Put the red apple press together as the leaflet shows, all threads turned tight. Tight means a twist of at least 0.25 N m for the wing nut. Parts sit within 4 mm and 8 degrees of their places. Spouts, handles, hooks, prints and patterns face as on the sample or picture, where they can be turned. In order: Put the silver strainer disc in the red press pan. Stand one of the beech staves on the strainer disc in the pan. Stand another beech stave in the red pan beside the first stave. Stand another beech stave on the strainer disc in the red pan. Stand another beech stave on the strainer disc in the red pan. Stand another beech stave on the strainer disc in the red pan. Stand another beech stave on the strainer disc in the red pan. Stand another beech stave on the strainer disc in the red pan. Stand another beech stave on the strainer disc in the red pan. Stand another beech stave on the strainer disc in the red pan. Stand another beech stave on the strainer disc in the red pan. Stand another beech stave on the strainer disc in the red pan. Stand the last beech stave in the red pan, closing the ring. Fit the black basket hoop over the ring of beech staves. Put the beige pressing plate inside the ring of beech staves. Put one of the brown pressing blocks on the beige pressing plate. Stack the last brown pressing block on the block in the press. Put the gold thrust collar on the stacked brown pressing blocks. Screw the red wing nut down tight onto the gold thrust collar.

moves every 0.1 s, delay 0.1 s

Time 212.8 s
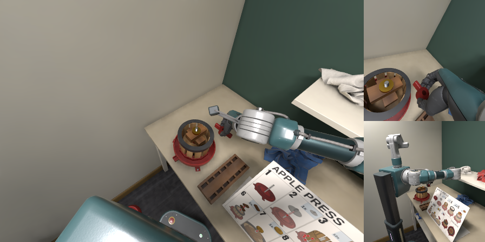C553 R537616326480598504532503595022t516529623i524565625m506567625r490542556l478542551e610559263

R451496513502484500500e476501531
R459500510501487500500e481502524
R470501507501491501500e486502516
R484501503500495501500
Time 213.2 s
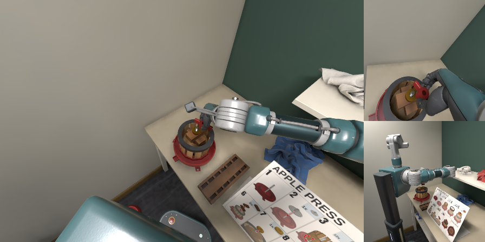C553 R519615331479598502512501599022t516529623i524565625m506567625r490542556l478542551e602559273

hold
hold
hold
R499500499501499499500
